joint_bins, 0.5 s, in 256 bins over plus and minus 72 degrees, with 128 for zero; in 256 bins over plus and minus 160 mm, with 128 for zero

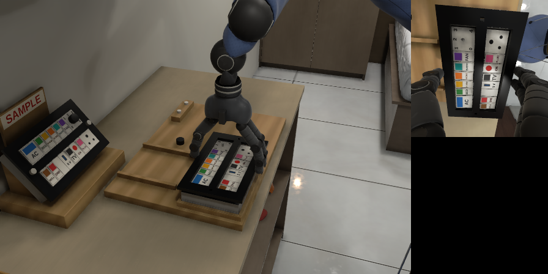R joints 125 16 -115 107 -67 29 8, 694 26 94, -2 0 -100, -99 16 2, 150, tips 0 -89 176, 15 84 179, -15 83 178. Torso joints 466. Base. Camera 587 876 697, 16 -83 -54, -98 -18 -1

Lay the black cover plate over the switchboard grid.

127 128 128 127 128 128 127 227 128 128 128 128 128 128 128 127 129 128 128 128 128
